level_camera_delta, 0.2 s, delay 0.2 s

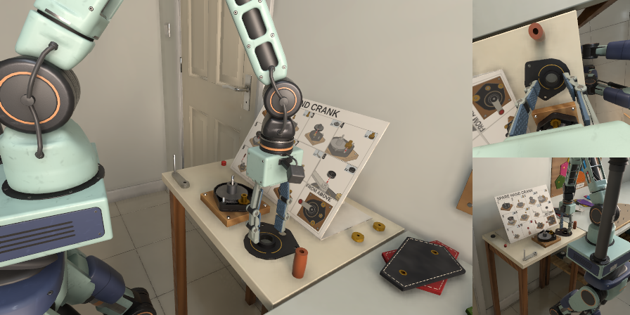R 87 371 500, 1 100 0, -84 1 -55, 60. Base. Camera 416, 2 39 92, 100 -5 0

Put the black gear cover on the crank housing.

R500518498 B500500500
